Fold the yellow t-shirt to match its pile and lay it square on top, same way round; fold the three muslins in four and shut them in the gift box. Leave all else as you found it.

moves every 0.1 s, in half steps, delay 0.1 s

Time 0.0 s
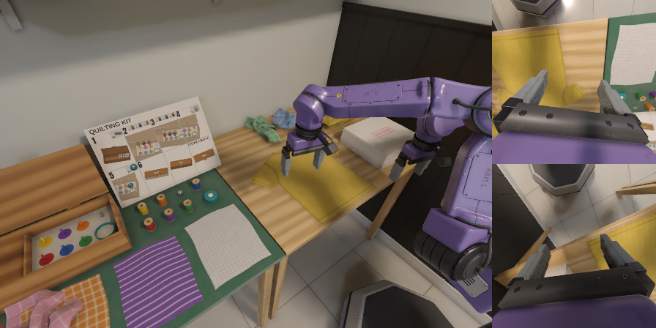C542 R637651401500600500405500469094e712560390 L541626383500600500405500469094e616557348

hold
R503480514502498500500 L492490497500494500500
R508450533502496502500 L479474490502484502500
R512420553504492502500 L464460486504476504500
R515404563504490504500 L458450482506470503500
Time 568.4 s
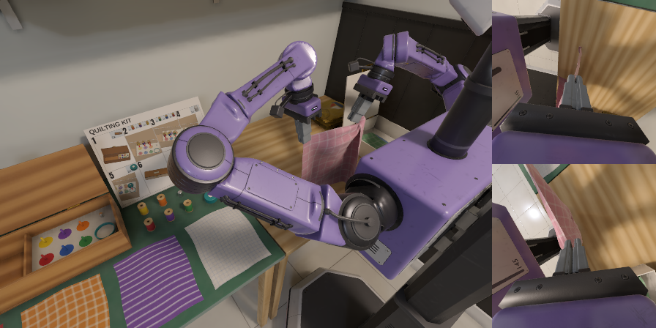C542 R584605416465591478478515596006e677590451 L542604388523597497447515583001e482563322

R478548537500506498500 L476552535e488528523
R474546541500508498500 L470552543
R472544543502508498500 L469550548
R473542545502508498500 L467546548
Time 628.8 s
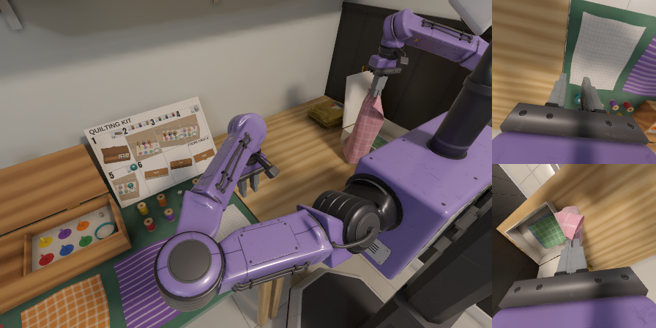C542 R615602454498600497402497483002e693573438 L501636370500600500416500446028e480587289

R535510522501506506500
R539512524499502506500
R539516526499502506500
R541518526499502506500
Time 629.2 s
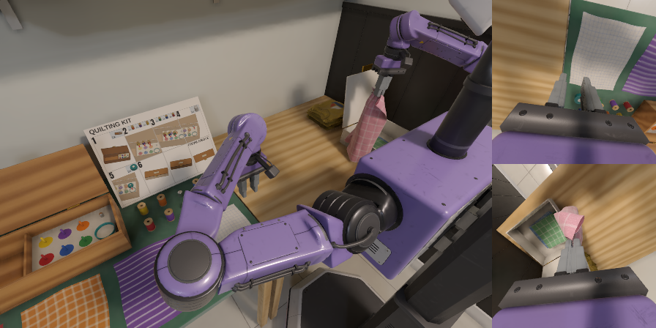C542 R620604458494600497401494486002e698578436 L501636370500600500416500446028e480587289

R541518526499500506500
R539518524501498506500
R537518522501496506500
R535518522501494506500
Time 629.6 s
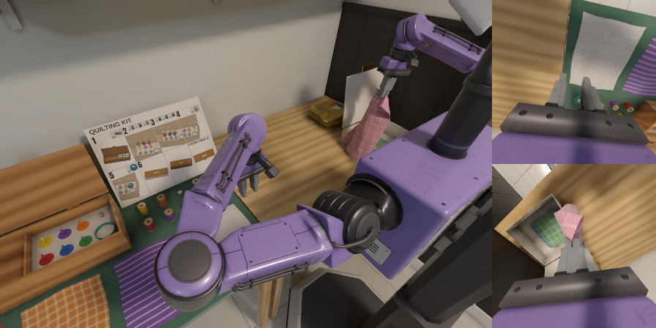C542 R627607462491600497401490486002e702584433 L501636370500600500416500446028e480587289

R532518521501492506500
R530516519501490506500
R528516517501490506500
R528516517501490506500
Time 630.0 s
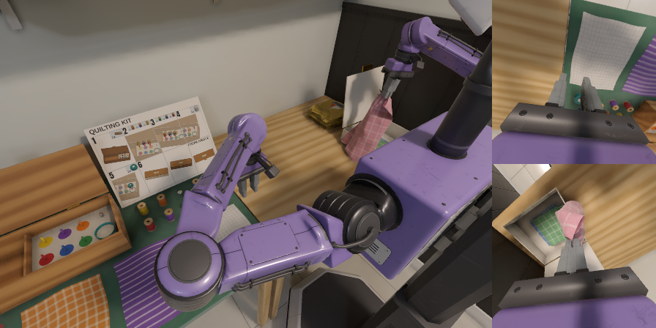C542 R632610465487599497403487481002e706589430 L501636370500600500416500446028e480587289

R526518517500490504500
R526518517500488504500
R526518517500488504500
R528518517498488504500
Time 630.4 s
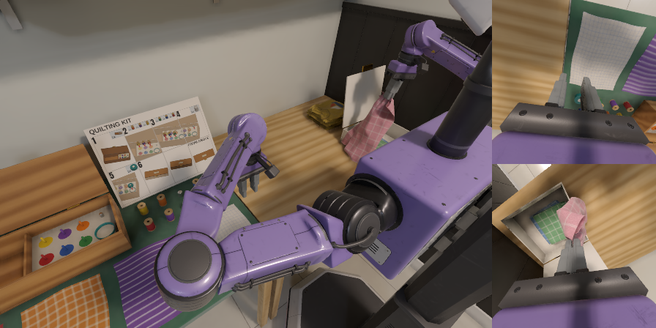C542 R636612468485599496404484476002e708593428 L501636370500600500416500446028e480587289

R528518517498490504500
R528520519498490504500
R528520519500490504500
R528518519500488504500
